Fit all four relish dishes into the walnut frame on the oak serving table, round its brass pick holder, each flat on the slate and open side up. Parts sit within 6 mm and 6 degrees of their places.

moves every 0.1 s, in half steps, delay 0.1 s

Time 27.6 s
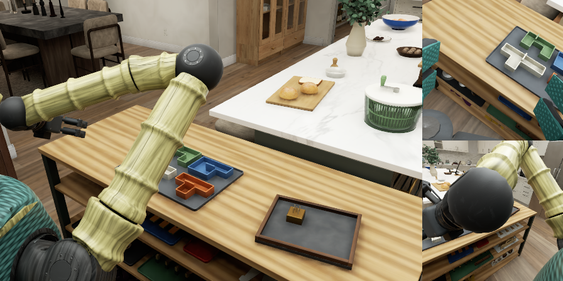C529 R384633517517557580597505475112e491572469

hold
B500500494
B500500480
B500500463
R503498498 B500500450
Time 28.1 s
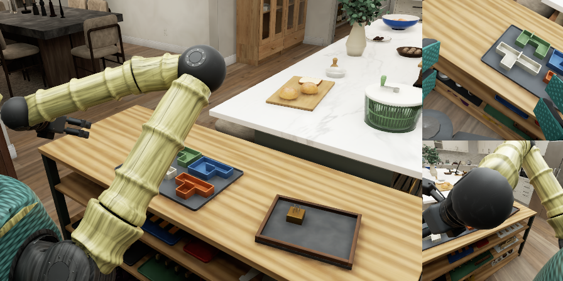C529 R389633517521557579596505471112e493572465

B500500442
R502500499 B500500441
B500500450
R498500501 B500500462
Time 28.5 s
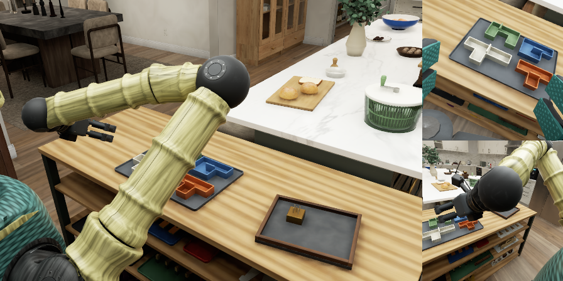C529 R411633511534557575589505455112e505572444

R497500502 B500500480
hold
R495500503
hold
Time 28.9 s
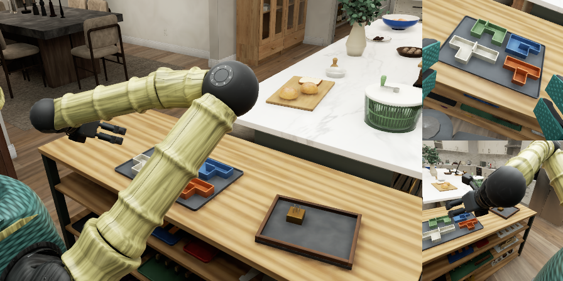C529 R417633509538557573587505451112e509572434

hold
hold
R505508516
R513516535498502501496
R521528558
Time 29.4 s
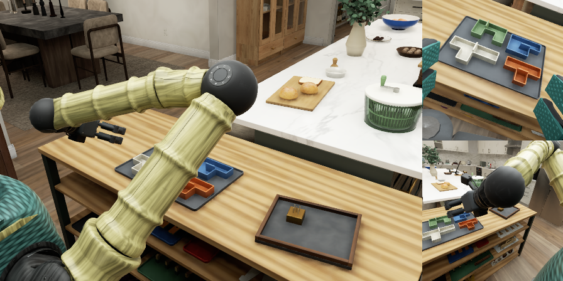C529 R417633510538557573587505451112e508573435

R527536575497502499491
R531542585496504501500
R533544588496504501489e509544539
R534544590496502501500
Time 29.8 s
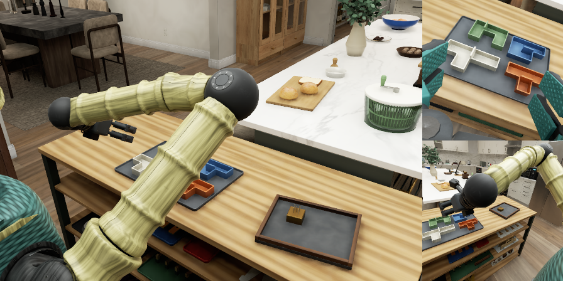C529 R423641526539559570586505448101e510579441

R534544592497504502486
R533544591497504502500
R532544589496504501485
R534544590496504501500
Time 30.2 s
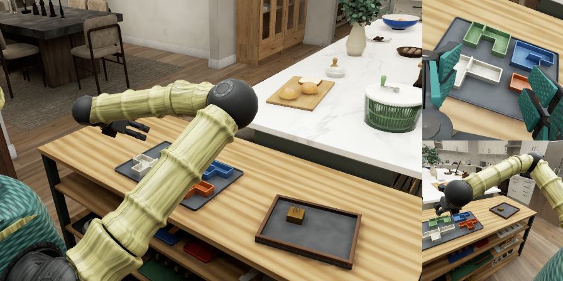C529 R431651546541563567584504446078e510588450

R536542591496504501486
R534542590497504502500e493544540
R533544591497504502488e491546542
R533544591496504501500e486544540
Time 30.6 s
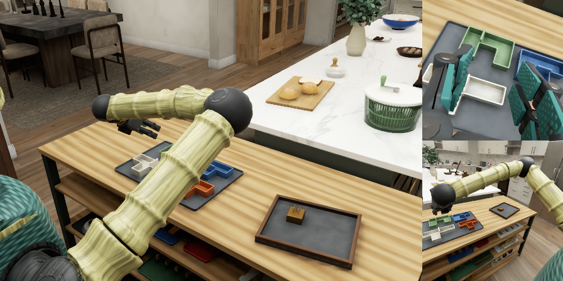C529 R438660566542566562582502442054e508597459

R533544591496502501492e481542541
R534544592497502502500
R533546588497504502496
R533550584497504502500
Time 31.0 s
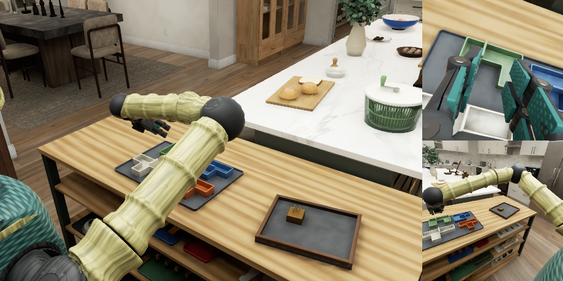C529 R446670587543569558580500440036e504606468

R530550576498502501500
R524544556
R517534534500500500500
R507518515
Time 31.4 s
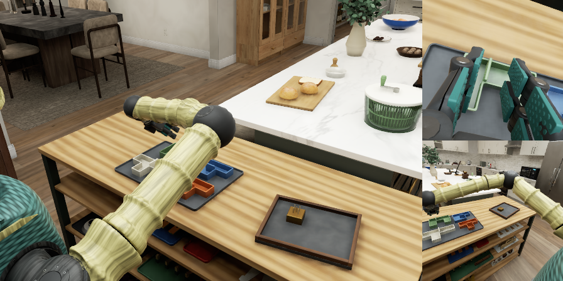C529 R453681603544571555578500438032e499616476

hold
hold
R500500500
hold
